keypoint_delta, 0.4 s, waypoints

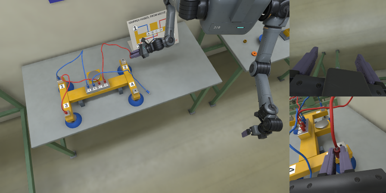R -79 1135 878, -90 42 -11, -12 0 99, 14. L 672 1156 297, 0 100 0, -100 0 -1, 94. Base. Camera 1335, 1 90 43, 100 -1 0

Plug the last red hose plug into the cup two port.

R450508500496495515499496486 L500500500 B500500500
